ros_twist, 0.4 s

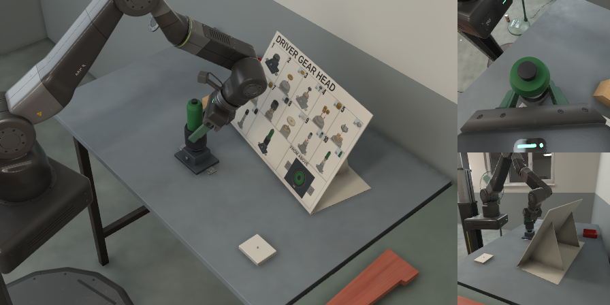R 446 -248 889, -28 55 -79, 89 46 1, 58. Base. Camera -606 -1080 2022, 61 42 -67, 57 -82 0

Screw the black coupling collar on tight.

twist: {linear: {x: -0.002, y: 0.000, z: 0.000}, angular: {x: 0.00, y: 0.01, z: -1.42}}
gripper: {position: 0.048}
cmd_vel: {linear: {x: 0.000, y: 0.000}, angular: {z: 0.000}}
